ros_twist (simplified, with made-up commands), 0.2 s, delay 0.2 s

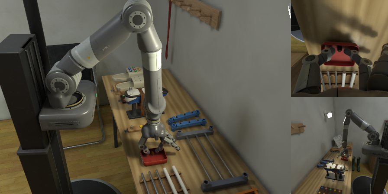R 430 -10 40, 0 0 -100, 99 16 0, 26, tips 0 -25 176, 30 125 157, 0 24 178, -30 124 157. Base. Camera 305 -910 937, 8 84 -54, 100 -8 2

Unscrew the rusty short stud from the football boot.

twist: {linear: {x: 0.009, y: 0.050, z: 0.193}, angular: {x: 0.00, y: -0.01, z: -0.29}}
gripper: {position: 0.026}
thumb: {thumb_x: 0.000, thumb_y: 0.000, thumb_z: 0.000}
index: {index_x: 0.000, index_y: 0.000, index_z: 0.000}
middle: {middle_x: 0.000, middle_y: 0.000, middle_z: 0.000}
ring: {ring_x: 0.000, ring_y: 0.000, ring_z: 0.000}
cmd_vel: {linear: {x: 0.000, y: 0.000}, angular: {z: 0.00}}
